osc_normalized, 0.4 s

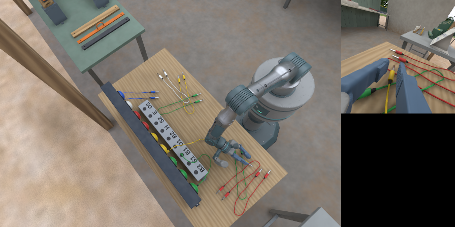R 468 204 46, -29 89 -36, 95 31 0, 23. Base. Camera 836 157 1382, -15 -33 -93, -78 61 -9

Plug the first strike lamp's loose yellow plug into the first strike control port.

[-0.001, 0.008, -0.137, -0.001, 0.001, -0.028, 0.48, 0.000, 0.000, 0.000]
